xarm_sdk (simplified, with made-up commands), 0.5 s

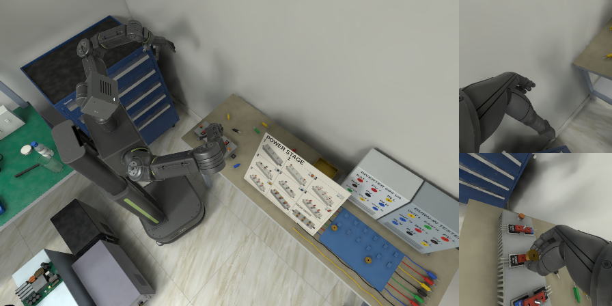R 444 -98 71, 0 -1 -100, 46 89 -1, 18, tips 12 25 104, 17 56 105, 3 54 105, -10 50 102, -23 52 92. L 448 332 312, 0 0 -100, -100 0 0, 81, tips 13 10 103, 18 -89 104, 3 -90 105, -11 -90 102, -24 -88 86. Base. Camera 174 -779 1211, 21 42 -88, 83 -56 -7
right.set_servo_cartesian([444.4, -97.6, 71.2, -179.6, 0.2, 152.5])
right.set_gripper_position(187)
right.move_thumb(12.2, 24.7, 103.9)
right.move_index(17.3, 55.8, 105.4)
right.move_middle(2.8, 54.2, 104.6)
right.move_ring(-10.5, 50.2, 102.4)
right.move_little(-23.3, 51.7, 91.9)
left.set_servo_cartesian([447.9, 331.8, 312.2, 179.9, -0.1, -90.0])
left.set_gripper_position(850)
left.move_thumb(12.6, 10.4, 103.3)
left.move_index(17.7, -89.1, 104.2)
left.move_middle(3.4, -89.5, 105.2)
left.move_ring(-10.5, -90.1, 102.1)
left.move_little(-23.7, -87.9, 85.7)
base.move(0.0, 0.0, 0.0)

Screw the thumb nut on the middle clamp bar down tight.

right.set_servo_cartesian([443.4, -96.2, 71.5, -179.7, -0.1, 114.8])
right.set_gripper_position(30)
right.move_thumb(14.9, 42.0, 97.9)
right.move_index(17.2, 43.5, 102.3)
right.move_middle(3.2, 49.4, 102.8)
right.move_ring(-10.5, 51.0, 102.4)
right.move_little(-23.1, 52.5, 91.9)
left.set_servo_cartesian([448.0, 330.4, 312.6, 179.9, -0.1, -90.0])
